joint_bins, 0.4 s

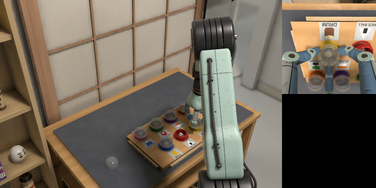R joints 134 43 105 12 41 -114, -383 -363 63, 0 0 -100, 87 -50 0, 45, tips 0 -30 146, 27 15 146, -26 15 146. Torso joints 160. Base. Camera 386 196 861, -52 -62 -58, -76 64 0

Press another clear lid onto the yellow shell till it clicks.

128 126 128 127 130 129 54 128 124 129 132 130 130 124 130 130 128 128 128 128
